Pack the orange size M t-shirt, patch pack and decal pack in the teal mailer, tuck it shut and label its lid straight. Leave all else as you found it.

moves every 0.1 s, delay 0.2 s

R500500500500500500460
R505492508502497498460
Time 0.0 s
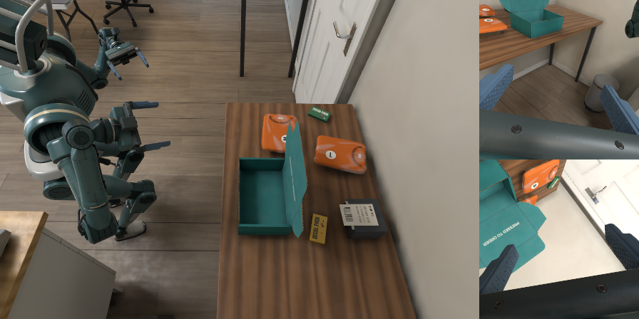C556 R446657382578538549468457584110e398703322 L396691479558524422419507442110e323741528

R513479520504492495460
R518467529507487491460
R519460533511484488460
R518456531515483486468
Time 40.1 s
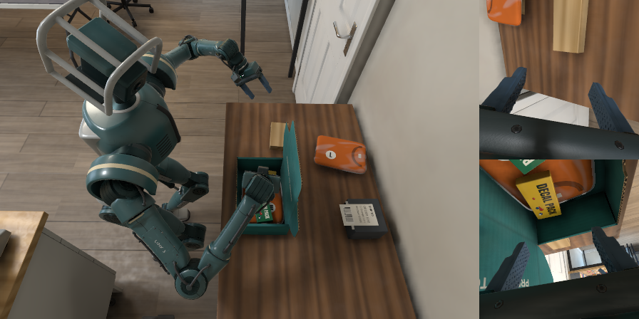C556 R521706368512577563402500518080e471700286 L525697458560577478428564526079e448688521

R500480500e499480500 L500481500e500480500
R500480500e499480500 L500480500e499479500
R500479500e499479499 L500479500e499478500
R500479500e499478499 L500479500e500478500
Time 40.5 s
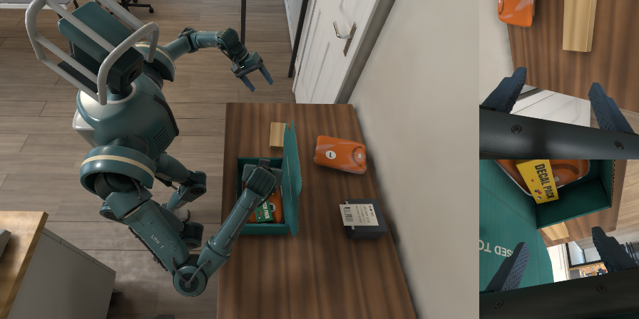C556 R521696368512577563402500519080e471691286 L525687458560577478428564526079e448679521

R500479500e500479499 L500479500e500478500
R500479500e500480500 L500479500e501479500
R500479500e500480500 L500479501e500480500
R500479500e500480500 L500479500e500480500
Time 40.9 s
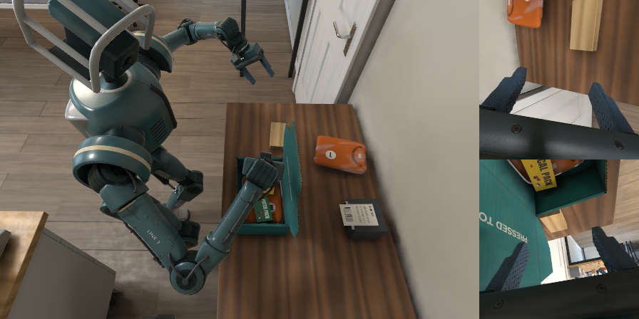C556 R521686368512577563402500518080e471681286 L525677458560577478428564526079e448669521

R500480500e499480500 L500480500e500480500
R500480500e499480500 L500480500e500479500
R500479500e500479500 L500479500e500478500
R500480500e500479499 L500479500e500479500
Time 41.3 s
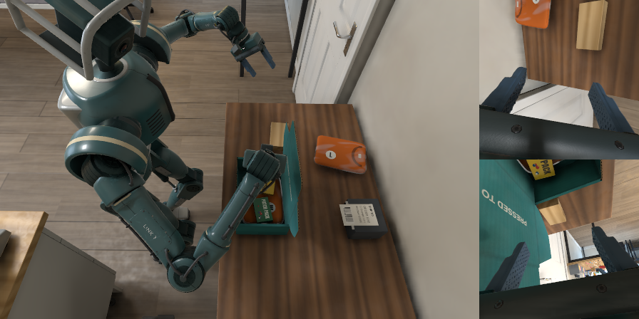C556 R521677368512577563402500518080e471672286 L525668458560577478428564526079e448660521

R500481500e499480499 L500481500e500480500
R500483500e498482500 L500483500e498481500
R500486500e497483499 L500487500e497481501
R500492500e498490499 L500493500e498488501
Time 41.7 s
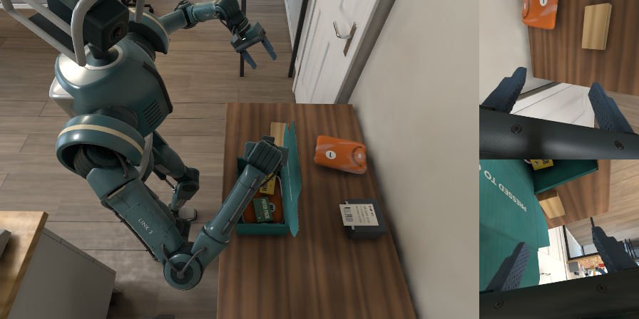C556 R521669368512577563402500518080e471664286 L525660458560577478428564526079e448651521

Re499497500 L500498500
hold
hold
hold
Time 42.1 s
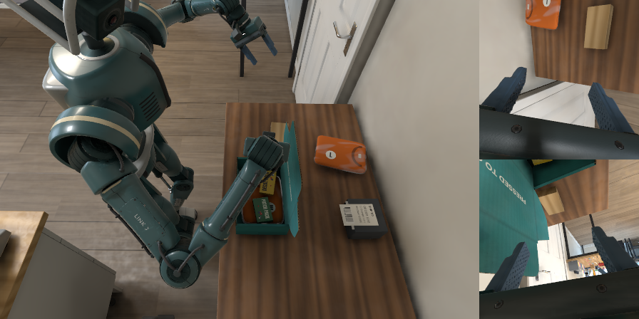C556 R521666368512577563402500518080e470661286 L525657458560577478428564526079e447648521

R501501496497492494460 L497490490490504499460
R502504491493482488460 L494480480479508498460
R503505488491478485460 L492473477474509498460
R503504486490477485464 L491469477472509498464e485507502
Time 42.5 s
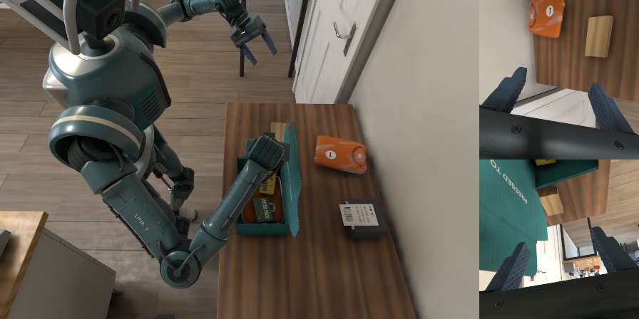C556 R522667365510580560401512501066e471660285 L523651452559569458431570518065e444648522

R503504485490476485500 L491466477472509498500e491514498
R504503485491476485500 L492464478472508499500
R504503483492476485500 L493460480471508501500
R504503482492476485500 L493458483471507502500
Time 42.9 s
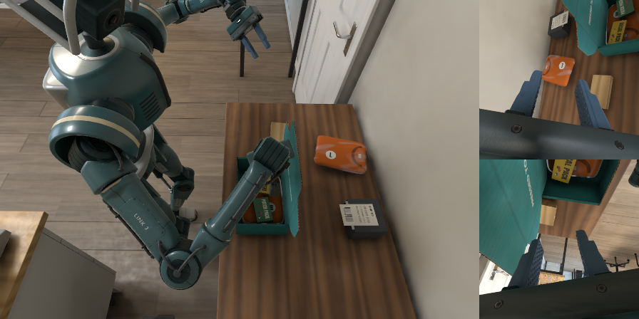C556 R523668360509584553410529468034e471657284 L520638444554547430433574499034e440652522

R504503482492475486500 L494457486471506502500
R505502482492475486500 L495456488471506502500
R505502481492475487500 L497455491471505503500
R505501480492474487500 L499454494471505505500
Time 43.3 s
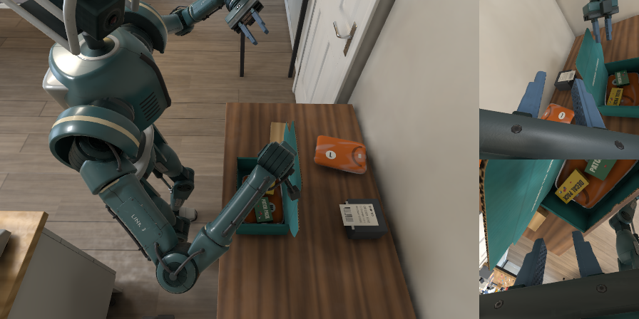C556 R525670352509588546437541434034e470655282 L517620437545513412429566474034e445662516

R506501480493474487500 L501455497471504506500
R506501480493474487500 L504456500471503506500
R506501479493473488500 L507458504471503507500
R506501479494473489500 L510461507472502508500
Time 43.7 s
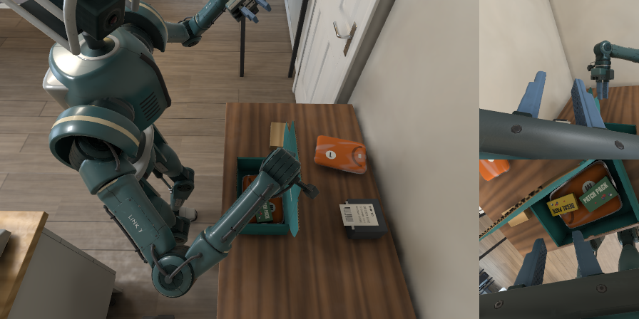C556 R527670342509591540481541411034e469653280 L518597436540473412422540452034e452669509

R507501479494473489500 L513463509472502510500
R507500481494473489500 L515467510473502510500
R508501481495472489500 L517470512473501511500
R508502481495472489500 L520474513473500512500
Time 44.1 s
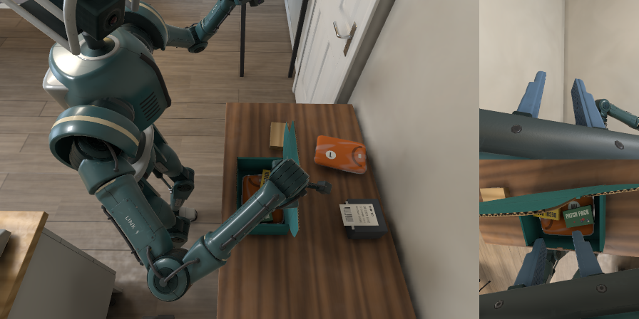C556 R530670334508593536520534408034e468650278 L523583439542449425417510446034e458670504

R508502481495472490500 L522479513474500513500
R508502482496472491500 L524484513475501514500
R509502484496472491500 L527489515475500515500
R509502485497472491500 L529495517475499516500
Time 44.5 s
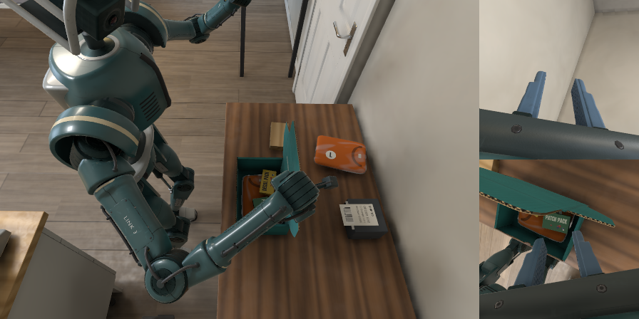C556 R533671326507594534561523424034e468649277 L533574444554433448418472450034e459657512

R509503486497472491500 L531501517475499518500
R509504487497472492500 L533507513477500519500
R510504488498471492500 L532512510478500519500
R510504489499471492500 L532517508478500520500
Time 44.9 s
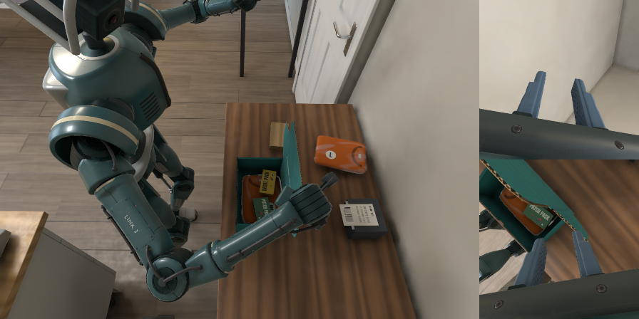C556 R537673320504594533589511456034e469648278 L546573451571435473430437467034e462645515

R509505491499474493500 L531523505479500521500
R508504494499478494500 L530527502480500521500
R505502496500487496500 L529531500481501522500
R501501499 L526535497481502523500
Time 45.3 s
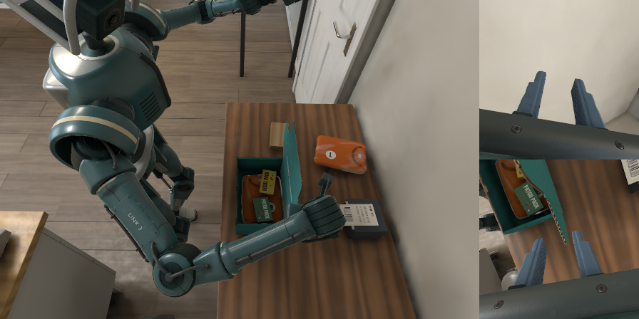C556 R541674316501594534600501494034e472647280 L560583453589455492454412491034e470644510

L523540493482502524500
L521544488484503524500
L518548485485503525500
L514551481486504526500
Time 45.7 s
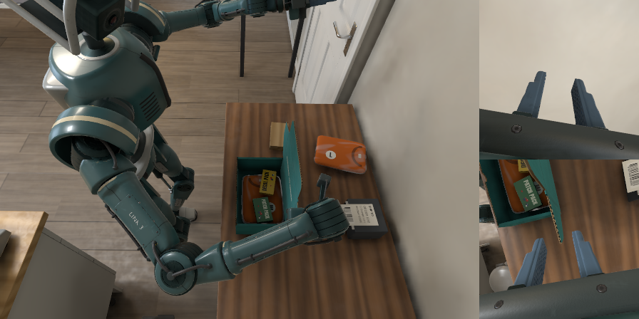C556 R542675316501594534600500498034e472647280 L570600450599487497488402518034e476645504

L509551478488505526500
L505552476488506527500
L500553473489506527500
L495553471491507527500
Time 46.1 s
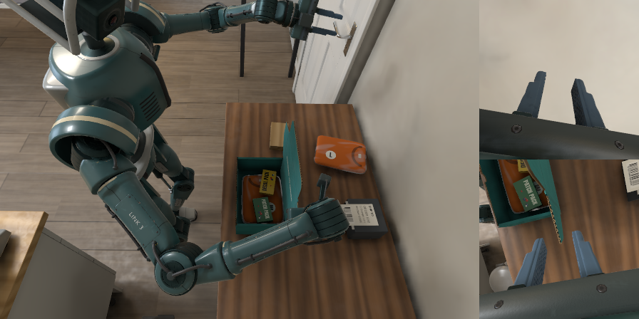C556 R542675316501594534600500498034e472647280 L575623441596525489528411536034e481646498

L489552469493509528500
L484550468494510528500
L480547468496511527500
L476545468498512527500
